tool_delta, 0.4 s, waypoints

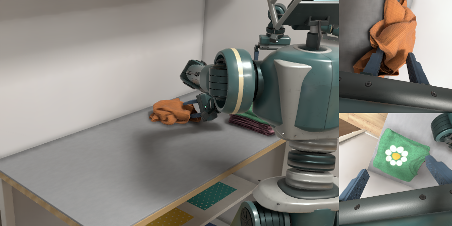R 410 486 1732, 2 100 3, -100 2 4, 110. L 103 711 1829, -76 37 53, -31 -93 21, 44. Base. Camera 1545, 1 37 93, 100 -4 0

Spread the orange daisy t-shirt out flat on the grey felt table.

R500500500 L488510498500500500484 B500500500
